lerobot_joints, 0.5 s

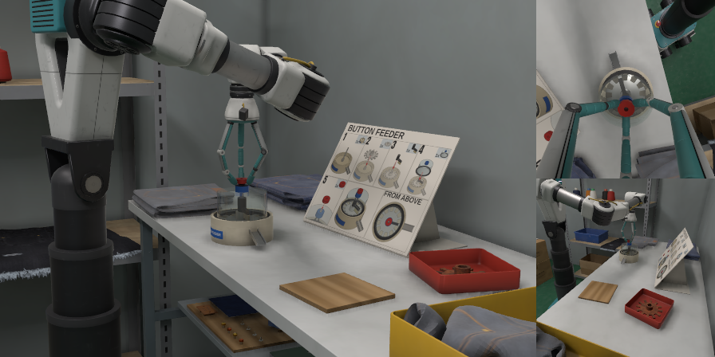R joints 68 3 -71 77 -116 101 130, 487 147 148, 0 1 -100, -46 89 1, 25, tips 0 -18 199, 17 11 199, -15 10 199. Torso joints 434. Base. Camera -540 -1318 467, 59 79 -17, 80 -60 0
{"j1.pos": 68.0, "j2.pos": 3.2, "j3.pos": -70.6, "j4.pos": 77.0, "j5.pos": -116.4, "j6.pos": 100.8, "j7.pos": 129.8, "grip.pos": 14, "thumb_x.pos": 0.0, "thumb_y.pos": -17.7, "thumb_z.pos": 199.0, "index_x.pos": 17.2, "index_y.pos": 10.7, "index_z.pos": 198.9, "middle_x.pos": -15.2, "middle_y.pos": 9.7, "middle_z.pos": 199.0, "t1.pos": 433.9, "forward.pos": 0.0, "left.pos": 0.0, "turn_left.pos": 0.0}

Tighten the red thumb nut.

{"j1.pos": 67.4, "j2.pos": 2.8, "j3.pos": -69.7, "j4.pos": 76.9, "j5.pos": -117.6, "j6.pos": 102.0, "j7.pos": 143.1, "grip.pos": 17, "thumb_x.pos": 0.0, "thumb_y.pos": -20.5, "thumb_z.pos": 199.1, "index_x.pos": 19.7, "index_y.pos": 12.5, "index_z.pos": 199.4, "middle_x.pos": -18.4, "middle_y.pos": 11.4, "middle_z.pos": 199.3, "t1.pos": 433.9, "forward.pos": -0.1, "left.pos": 0.1, "turn_left.pos": 0.0}
